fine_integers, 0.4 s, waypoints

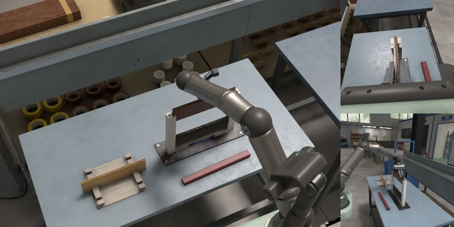R 600 20 1038, 2 -71 -71, -100 -3 0, 10. Base. Camera -431 686 2505, 55 -24 -80, -39 -92 1
60000,2002,103833,17871,-17400,7390,958,0,0,0

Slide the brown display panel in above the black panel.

59975,2057,96371,17908,-17410,7369,0,-1,-24,0
